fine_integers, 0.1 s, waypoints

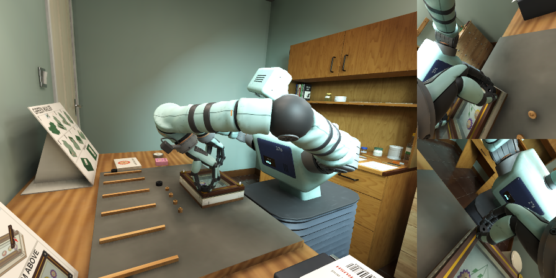R 411 -44 897, 0 0 -100, -98 -18 0, 14, tips 13 26 105, 21 53 106, 6 53 106. L 523 119 897, 0 0 -100, 93 -37 0, 14, tips 14 -25 104, 21 -52 106, 6 -52 105. Base. Camera 749 594 1131, -43 -88 -19, -90 43 5
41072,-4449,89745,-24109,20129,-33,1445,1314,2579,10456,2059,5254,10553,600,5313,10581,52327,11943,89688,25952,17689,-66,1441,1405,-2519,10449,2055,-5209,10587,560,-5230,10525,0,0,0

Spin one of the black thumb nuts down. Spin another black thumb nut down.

41089,-4559,89718,-16229,26805,19,84,1400,3672,10141,1912,4657,10400,530,4487,10254,52313,11935,89678,30368,8164,-13,1,1388,-3688,10141,1853,-4305,10299,538,-4735,10335,14,-31,0
